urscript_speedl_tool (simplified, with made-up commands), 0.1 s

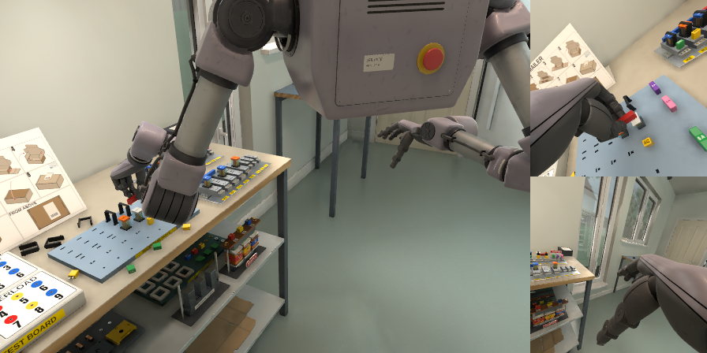R 346 444 1073, -48 81 35, -4 -42 91, 96, tips 15 -12 123, 26 105 124, 5 106 125, -16 106 122, -40 102 103. L -394 544 1018, 0 100 0, 88 0 -48, 3, tips 15 -38 123, 21 -57 125, 5 -57 125, -12 -42 56, -28 -39 51. Base. Camera 655, -1 44 90, 100 3 0

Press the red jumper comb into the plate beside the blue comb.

right: speedl(in_tool([0.000, 0.000, 0.000, 0.00, 0.00, 0.00]), a=5)
right: rq_move(0)
right: set_thumb([0.000, 0.000, 0.000])
right: set_index([0.000, 0.000, 0.000])
right: set_middle([0.000, 0.000, 0.000])
right: set_ring([0.000, 0.000, 0.000])
right: set_little([0.000, 0.000, 0.000])
left: speedl(in_tool([0.000, 0.000, 0.000, 0.00, 0.00, 0.00]), a=5)
left: rq_move(255)
left: set_thumb([0.000, 0.000, 0.000])
left: set_index([0.000, 0.000, 0.000])
left: set_middle([0.000, 0.000, 0.000])
left: set_ring([0.000, 0.000, 0.000])
left: set_little([0.000, 0.000, 0.000])
set_base([0.000, 0.000, 0.00])
